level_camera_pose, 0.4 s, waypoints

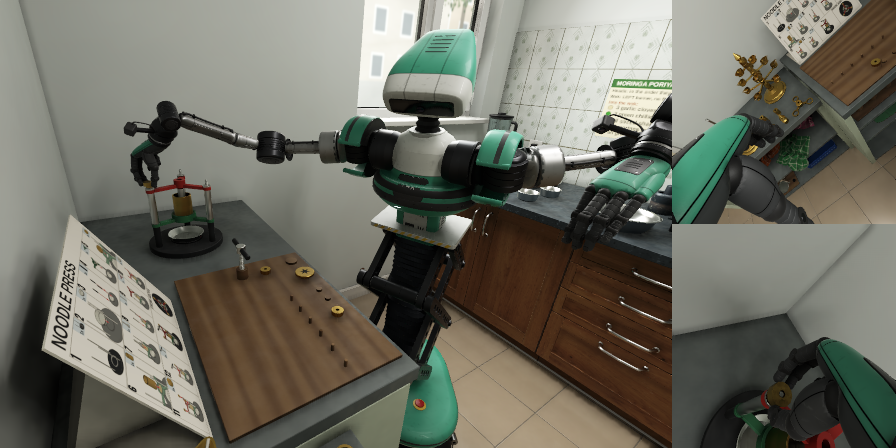R -540 304 963, 0 100 0, -90 0 43, 26, tips 14 26 124, 24 68 126, 6 67 125, -10 41 58, -22 41 52. L 447 218 519, -1 100 -1, 90 1 43, 96, tips 15 12 123, 21 -106 124, 4 -106 125, -13 -107 122, -28 -104 102. Base. Camera 539, 2 39 92, 100 -5 0
R365576491500600500410500543026t500500500i500500500m500500500r500500500l500500500 L612554380499600499590501543096t500500500i500500500m500500500r500500500l500500500 B500500500

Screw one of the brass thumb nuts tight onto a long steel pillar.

R365576491501600500410500455030t500499500i500502500m500502500r500500501l501499502
